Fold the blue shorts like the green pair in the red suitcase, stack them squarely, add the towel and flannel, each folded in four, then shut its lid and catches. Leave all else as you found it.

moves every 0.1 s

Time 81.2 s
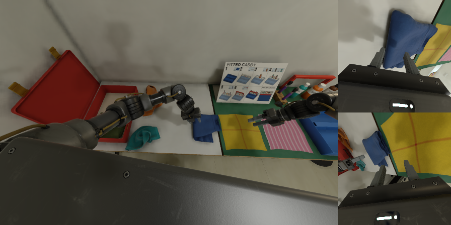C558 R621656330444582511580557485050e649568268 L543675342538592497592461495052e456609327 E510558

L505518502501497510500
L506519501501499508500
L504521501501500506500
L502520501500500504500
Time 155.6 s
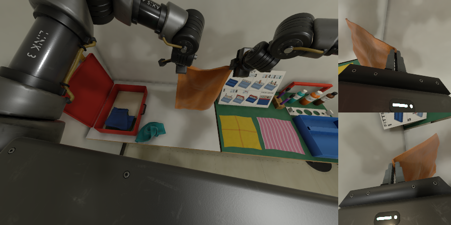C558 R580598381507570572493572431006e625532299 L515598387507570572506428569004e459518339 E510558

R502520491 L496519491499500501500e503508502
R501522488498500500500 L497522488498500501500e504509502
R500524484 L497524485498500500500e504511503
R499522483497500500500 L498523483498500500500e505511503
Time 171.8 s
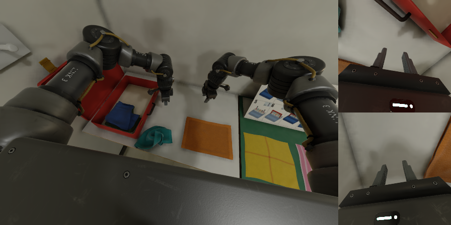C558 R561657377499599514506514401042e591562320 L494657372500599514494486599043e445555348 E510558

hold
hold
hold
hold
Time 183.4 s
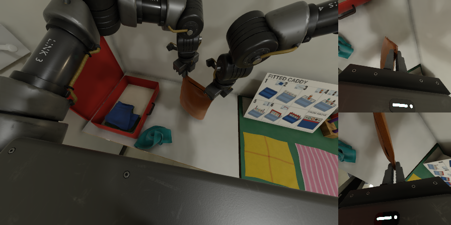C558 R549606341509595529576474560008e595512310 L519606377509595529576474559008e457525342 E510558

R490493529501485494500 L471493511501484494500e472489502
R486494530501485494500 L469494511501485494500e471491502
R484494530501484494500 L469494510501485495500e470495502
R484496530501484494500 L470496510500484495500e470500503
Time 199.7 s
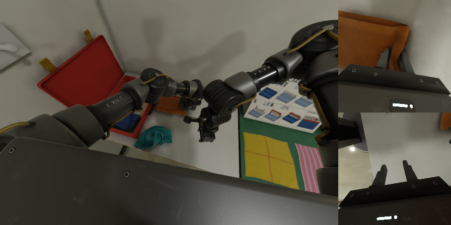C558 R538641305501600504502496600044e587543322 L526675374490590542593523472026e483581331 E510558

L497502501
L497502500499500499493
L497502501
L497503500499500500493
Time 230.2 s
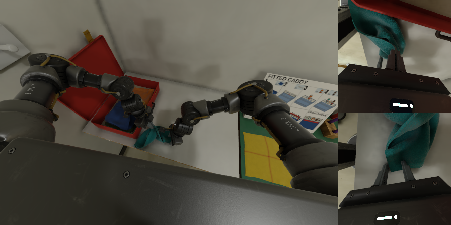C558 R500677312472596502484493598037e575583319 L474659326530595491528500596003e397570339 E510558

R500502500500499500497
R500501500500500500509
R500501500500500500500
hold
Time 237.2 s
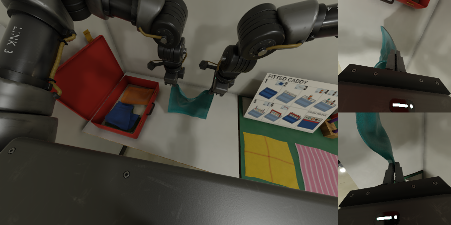C558 R549606346500596529527472592006e602517309 L506606359508596526527472592003e444517341 E510558

R503500504 L499500505
R505500509500500499500 L498500511
R507501514 L498501517
R508503517499501498500 L498503520
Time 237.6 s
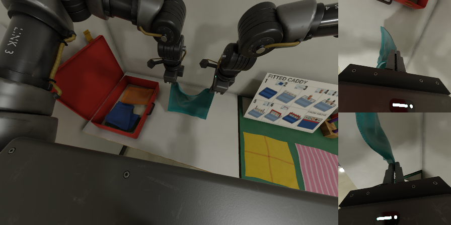C558 R550606349501596529527472592006e602517309 L505606362508596526527473592003e443518342 E510558

R509504517499501498500 L498504520
R507505514 L498505518
R506508512500500499500 L498508516
R506512511 L498512514
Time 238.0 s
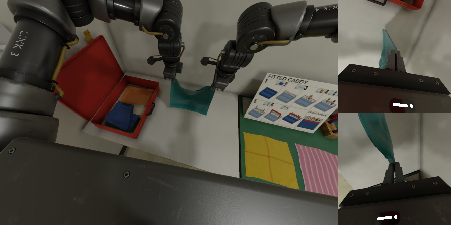C558 R554608355503596527527473592006e602520310 L505608370508596526527473592003e443521343 E510558

R505516511500501499500 L498516512
R505519510500501499500 L499519511
R503517507 L499517508
R502513504500500499500 L500513505
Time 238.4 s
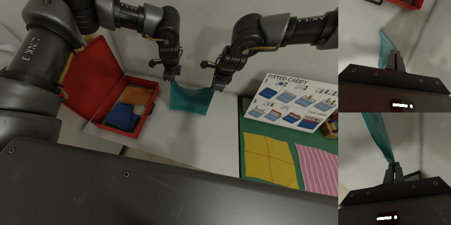C558 R555615359504596527528473592006e601525312 L504615374508596526527473592003e443526344 E510558

R501507501
hold
R500499499501500500500
hold
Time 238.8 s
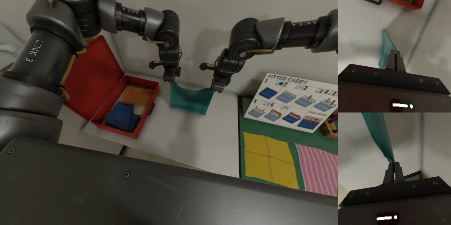C558 R556617360505596527527473592006e601526313 L504617375508596526527472592003e443527345 E510558

L500500500
hold
hold
hold
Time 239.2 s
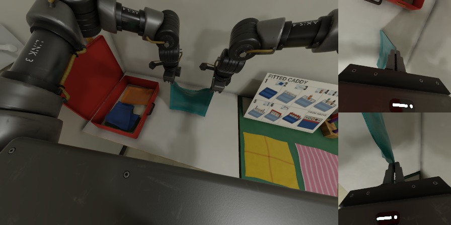C558 R556617360505596528527472592006e601526313 L504617375508596526527472592003e443527345 E510558

hold
hold
hold
hold
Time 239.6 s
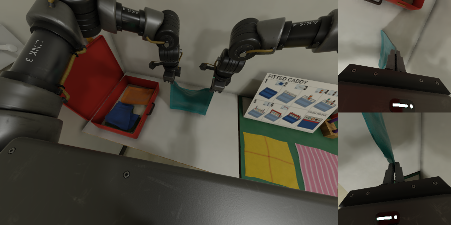C558 R556617360505596528527472592006e601526313 L504617375508596526527472592003e443527345 E510558

hold
hold
hold
hold
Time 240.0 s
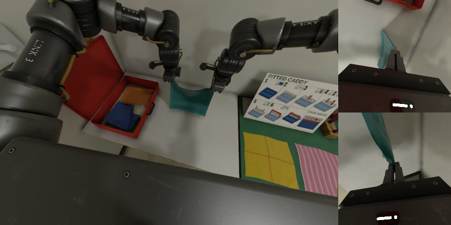C558 R556617360505596528527472592006e601526313 L504617375508596526527472592003e443527345 E510558

hold
hold
hold
hold
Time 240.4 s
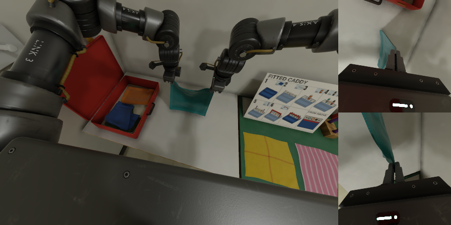C558 R556617360505596528527472592006e601526313 L504617375508596526527472592003e443527345 E510558

hold
hold
hold
hold
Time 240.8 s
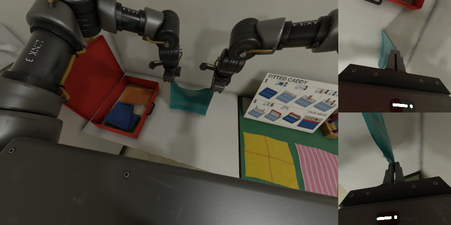C558 R556617360505596528527472592006e601526313 L504617375508596526527472592003e443527345 E510558

hold
hold
hold
hold
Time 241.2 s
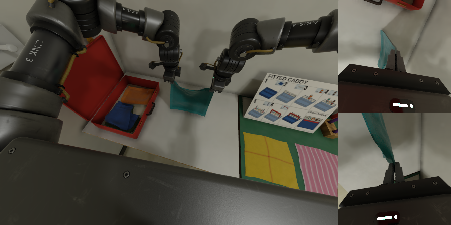C558 R556617360505596528527472592006e601526313 L504617375508596526527472592003e443527345 E510558

hold
hold
hold
hold
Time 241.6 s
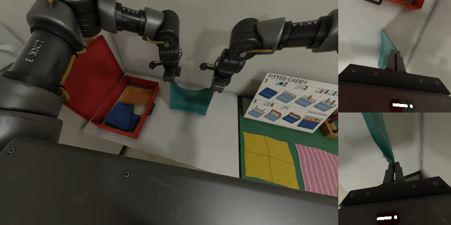C558 R556617360505596528527472592006e601526313 L504617375508596526527472592003e443527345 E510558

hold
hold
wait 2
R500500494 L498500495
R500501487499500500500 L497501488500500500500
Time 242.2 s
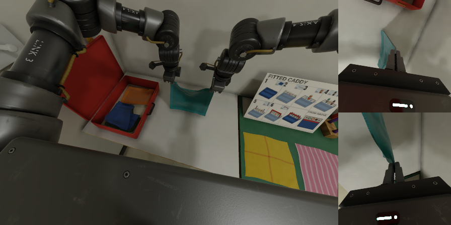C558 R556617359505596528527472592006e601526313 L504617374508596526527473592003e443527345 E510558

R500502480 L495502482499500500500
R500503476499500500500 L494503478e496496499
R498506476498500501500 L494506478499500501500
R496509479 L494509479498500501500
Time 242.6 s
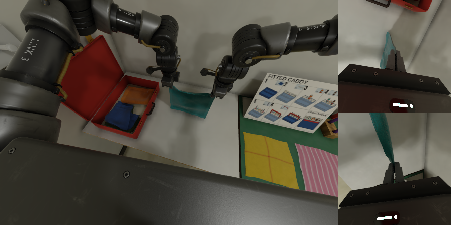C558 R555618350504596526527474593006e604526312 L502618366508596525527473592003e441526345 E510558

R495514481498500500500e497504503 L495514481
R495518483498500500500 L495517483
R495520483 L494520483499500500500
R495521483498500501500 L494522482498500500500
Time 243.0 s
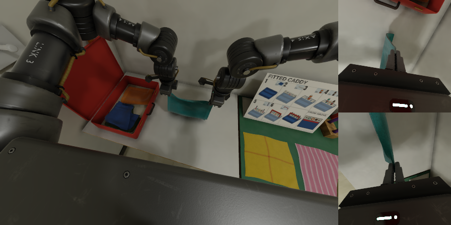C558 R554624344504597524527476593006e603529313 L500624360507597524528475593003e441530346 E510558

R495521483 L495521482498500501500
R495520482 L496520483
R495519482499500500500 L496518483499500500500
R495518482 L495519483499500500500
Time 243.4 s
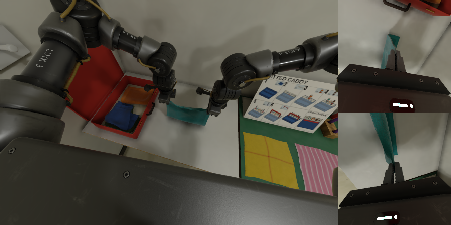C558 R551633336503597522527478594006e601535316 L497633352506598521528478594003e441536347 E510558

R494519483498500501500 L494519482499500500500
R495518483 L495519482499500501500
R496519483 L496518483499500501500
R496518483499500500500 L496518483
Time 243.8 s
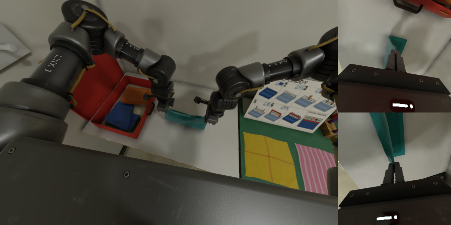C558 R549641329502598521528480594006e600542317 L495641345505598520528480594003e442542348 E510558

R496515486 L496514486499500500500e501510501
R496510490499500500500 L496510490e502505500
R498505495 L498505496499500500500
hold
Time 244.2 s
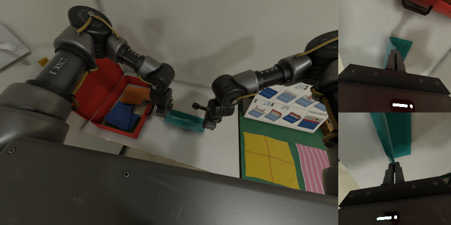C558 R548645325502598519528481594006e598546318 L494645341505598518528481594003e443544348 E510558

hold
hold
hold
hold
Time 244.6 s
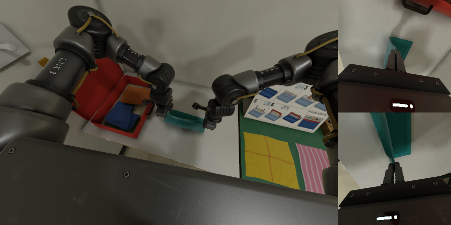C558 R548645325502598519528481594006e598546318 L494645341505598518528481594003e443544348 E510558

hold
hold
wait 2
R501504503 L501504503
R503508506499501500500 L502509507500501500500
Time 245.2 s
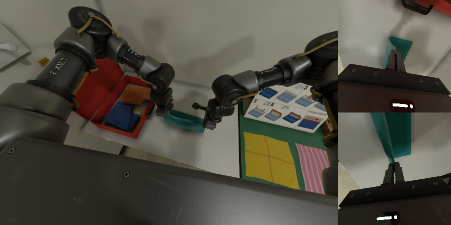C558 R548646326502598519528481594006e598546319 L495646342505598518528481594003e443545348 E510558

R504514509e504509499 L504514512499501500500
R505517511499501501500e505511499 L506517516499501501500
R505519512499502501500 L507519517499501501500
R505519512499502501500 L506519516499502500500
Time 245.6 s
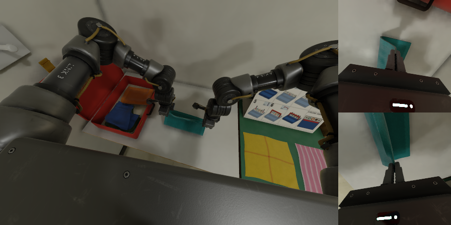C558 R550654330502598517530483594006e600551318 L497654348504599516530483594003e444551348 E510558

R505519511499501501500 L506519516499502500500
R505519511499501501500 L506518516499502500500
R505519511498502501500 L506519516499501501500
R505519511 L506519515498501501500
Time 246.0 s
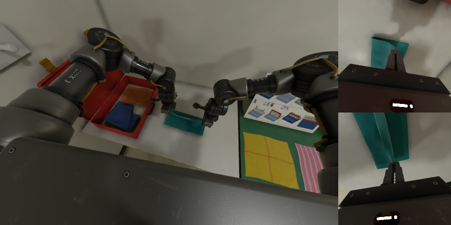C558 R552661335501599515532486594006e602558317 L499661354504599514532485594003e446557348 E510558

R505519511498501501500 L506520515498502501500
R504520510498501501500 L506520515
R504520510498502501500 L505520515499501500500
R504520510 L505519514498501500500
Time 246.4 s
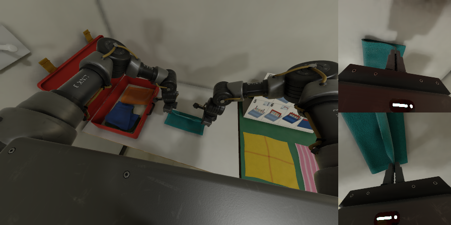C558 R554669338500599512534488593006e601563316 L501669360504599512533487593003e450563347 E510558

R503516508499501500500 L505516511498501501500
R502511505 L503511507499501501500
R501505502 L501505504
hold
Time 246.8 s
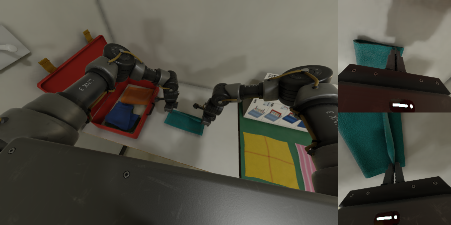C558 R555674341500599511535489593006e600567316 L503674363503599510534489593003e453567346 E510558

R500499500500500501500
R500499500
R500500500
hold
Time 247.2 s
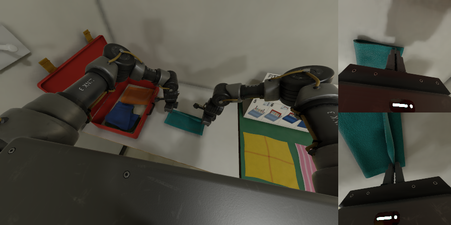C558 R555674341499599511535490593006e601567316 L503674363503599510534489593003e453567346 E510558

hold
hold
R501499503500500500516 L501500503499501500519
R503499506500500500524 L503500506500501500527
R503499509 L504500509500500500500
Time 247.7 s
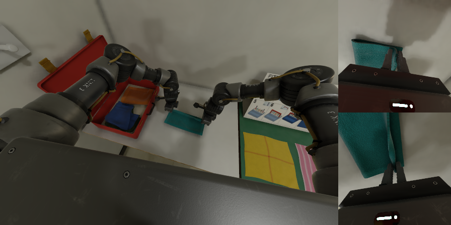C558 R556673342499599511534490593018e601567316 L504674365503599510535489593022e454567346 E510558

R503500509 L503499508
R503499509 L503499508
R503499508 L503499508
R503498508 L503499508
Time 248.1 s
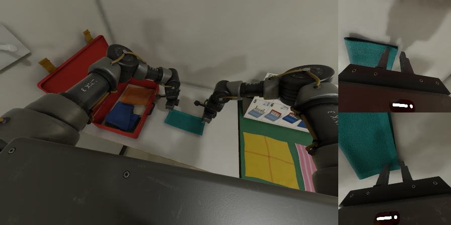C558 R557673346499599511535490593030e601567316 L505673368503599510535490593030e456568345 E510558

R503499508 L503499508e507497499
R503499509 L503499508
R503498508 L503498508
R502493506 L502493507
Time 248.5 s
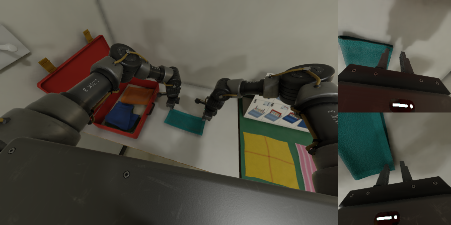C558 R558672349499599511535490593030e600566317 L506673371503599510535490593030e458567345 E510558

R501488504 L501487505
R501481502 L501480502
R500476500 L500477500
R499474498e502479501 L499474498
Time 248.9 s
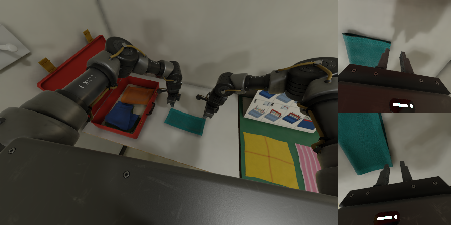C558 R558664350499599511535489593030e602561317 L506665372503599510535489593030e457562346 E510558

R498475495 L498474496
R498480494 L498480494
R498486494 L498486494
R499493497 L499492497
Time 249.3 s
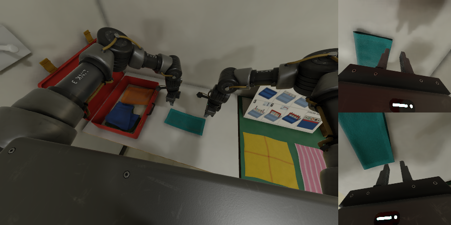C558 R558658348499599511535489593030e603555317 L506658370503599510535489593030e454556347 E510558

hold
hold
hold
hold
L499500498501504501500
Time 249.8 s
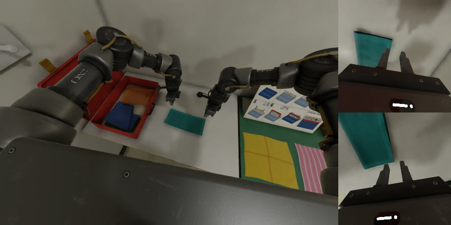C558 R557657348499599511535490593030e603555316 L505657370503599510535490593030e454556347 E510558

L499500496501509501504
L498500495502513501500
L498501495502516502506
L497501494503518502500
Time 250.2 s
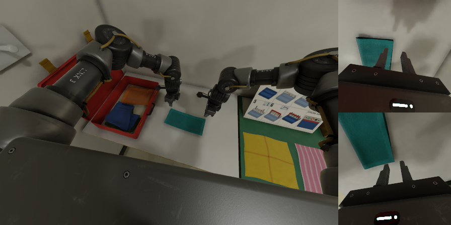C558 R557657348499599511535490593030e603555316 L505658369503599512550488586036e453554347 E510558

L498501493503518502500
L497501494503518502500
L498502493502518502505
L497502493502518502500
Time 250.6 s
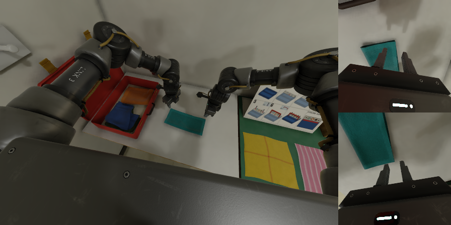C558 R557657348499599511535490593030e603555316 L504658366503599515570487570041e453553347 E510558

L498502494502518502500e496501501
L498502494503518502500e495503501
L497503493503518502503e495505501
R500499500 L497503493503518502500
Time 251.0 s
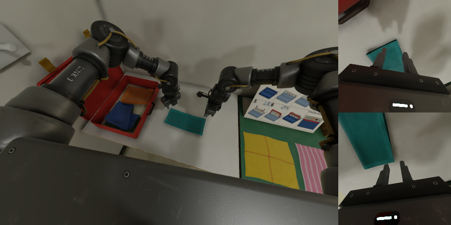C558 R557657348499599511535490593030e603554316 L503658363505598518586487549044e451552347 E510558

L497504493502518502500
L498504494503518502500e493505501
L498505494503518501500e490509501
L498506494503518501500e491508501
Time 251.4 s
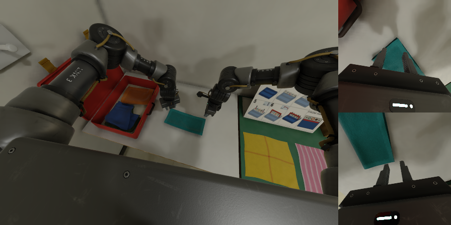C558 R557657348499599511535490593030e603554316 L502661361507598520596488525044e448555348 E510558

L497507494503518501500e493503501
L498508493503518501500e494503501
L498508493503518501500e491506501
L498509493503518501500e490514500
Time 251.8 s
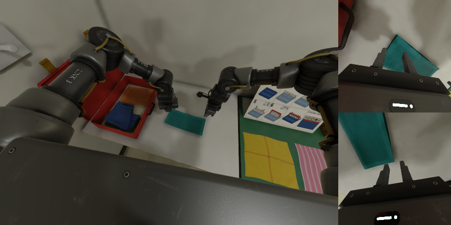C558 R557657348499599511535490593030e603554316 L501664358511597522599489499044e446557348 E510558

L498510494503518501500
L498510494504518500500
L498510494504517500500e490509500
L498508494502514501500e490513499
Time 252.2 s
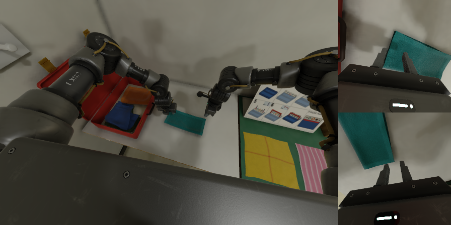C558 R557657348499599511535490593030e603554316 L500667356516596523596490474044e442561348 E510558

L499506497501510501500e491512499
L499504499501505500500
hold
L500500499
